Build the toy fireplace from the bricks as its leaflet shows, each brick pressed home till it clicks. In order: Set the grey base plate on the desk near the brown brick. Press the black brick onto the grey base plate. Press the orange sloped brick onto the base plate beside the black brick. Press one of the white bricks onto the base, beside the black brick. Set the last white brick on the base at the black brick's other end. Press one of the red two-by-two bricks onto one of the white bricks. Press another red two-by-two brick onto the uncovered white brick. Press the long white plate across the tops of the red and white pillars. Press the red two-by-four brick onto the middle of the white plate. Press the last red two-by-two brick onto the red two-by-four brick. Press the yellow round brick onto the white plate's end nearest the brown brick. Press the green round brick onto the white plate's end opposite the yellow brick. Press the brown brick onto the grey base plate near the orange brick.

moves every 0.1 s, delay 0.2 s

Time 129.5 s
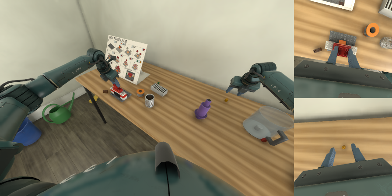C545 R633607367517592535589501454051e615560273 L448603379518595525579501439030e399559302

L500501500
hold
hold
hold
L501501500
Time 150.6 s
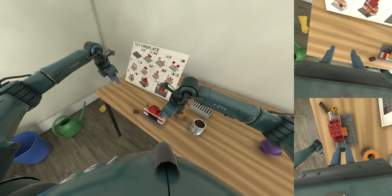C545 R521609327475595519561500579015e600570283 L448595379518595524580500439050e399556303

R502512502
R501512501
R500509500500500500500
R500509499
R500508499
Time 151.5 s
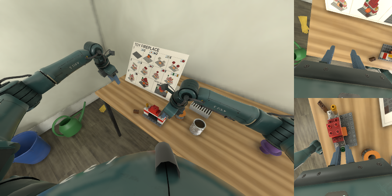C545 R521611327475595519561500579015e601571282 L448596379518595524580500439050e399556303

hold
R500501500499500500520
hold
R500500500
hold
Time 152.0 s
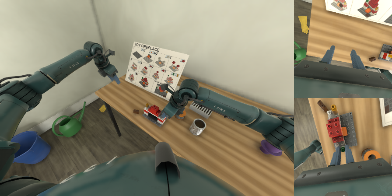C545 R521611327475595519561500579016e600571282 L448595379518595524580500439050e399556303

hold
hold
hold
hold
R500489500 L510506488501508503483
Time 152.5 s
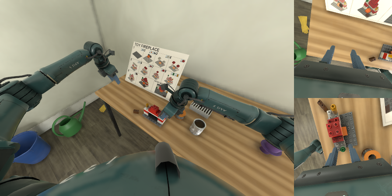C545 R521611327475595518561501579035e600571282 L448595379518595524580500439050e399556303

R501479499500501500500 L521511476502517507500
R505473496500507499500 L529515467503524509500
R510473492500513499500 L532515464503527508500
R513472490500516499500 L534515462502528506500
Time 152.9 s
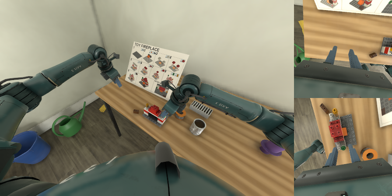C545 R522604326476595519564501577035e601568283 L456599371515596523565508424033e399557302

R514473489500517499500 L534514462501529504500
R514474490500517500500 L533515463499529501500
R514474490500517500500e505493499 L532517464496529499500
R514474489501517500500 L529520467493527496500
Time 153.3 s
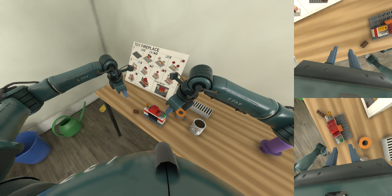C545 R527593323481595524579500562035e603565283 L468605357517597520533513407033e399559302

R513474489501517500500e507483500 L525522472492525494500
R514474490501517500500e512471499 L518519480493519494500
R514475490501516501500e513465497 L511513488495513495500
R512478491501514501500e512468496 L505507494497506497500
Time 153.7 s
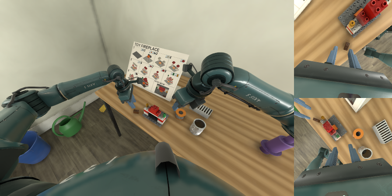C545 R533581317488595530593500537035e607556283 L481614343528596500493502400033e403565302

R509482492501512501500e509474496
R505490496501507500500e504483498 L500500500
Re500494500
R500500500
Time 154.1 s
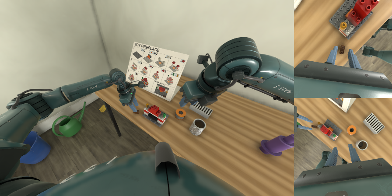C545 R537574314492594533598501522035e611547281 L482616342531595496488500401033e403566302

hold
L500501500
L500505500
L499510500
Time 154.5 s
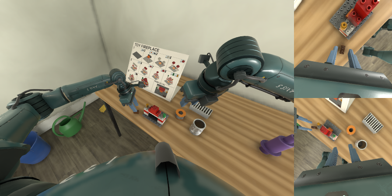C545 R537574314492594533598500521035e611546281 L482616342531595496488500401033e403567302

L499514500
L500515500
L500514500
L500510500
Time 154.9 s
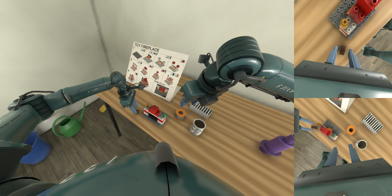C545 R537574314492594533598500521035e611546281 L482620342531595496488500401033e403568302

L500505500
L500502500
hold
hold
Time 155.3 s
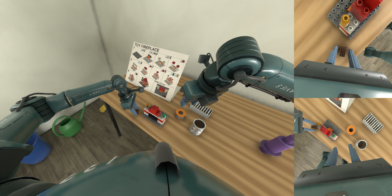C545 R537574314492594533598500521035e611546281 L482624342531595496488500401033e404570301

L500500500500500500466
hold
hold
hold
hold
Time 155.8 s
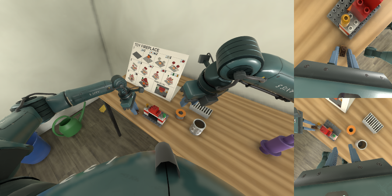C545 R537574314492594533598500521035e611546281 L482624342531595496488500401016e404570301

hold
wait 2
L500491500
L501482503500501500500
L505475516502507501500
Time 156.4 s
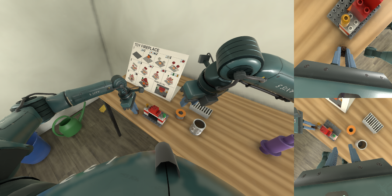C545 R537574314492594533598500521035e611546281 L482624342531595496488500401014e404569301

L510475530503513503500
L515482540504516503500
L520492540503516502500
L529500522501516501500
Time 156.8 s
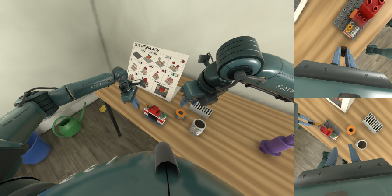C545 R537574314493594533598500521035e611546281 L484615348529596495478502402014e409565306

L538503502500517500500
L539509487499516499500
L535513482497515498500
L526515484497511498500
